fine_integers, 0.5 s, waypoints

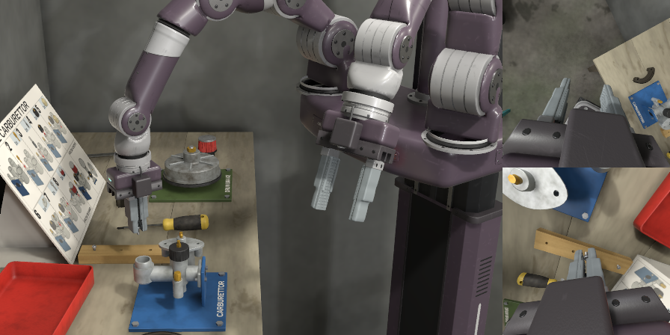R 512 -201 920, -1 0 -100, 100 -2 -1, 8. L 443 323 1153, 39 14 -91, 34 -94 0, 49. Base. Camera 1028 1010 1583, -50 -77 -39, -84 54 0
51187,-20076,91982,-22376,-21992,89,766,44260,32342,115305,-29594,-5117,-6461,4907,0,0,0

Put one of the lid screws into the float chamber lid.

49438,-14268,94881,-9150,-29961,83,0,44246,32345,115314,-29605,-5123,-6478,4907,-4,5,1
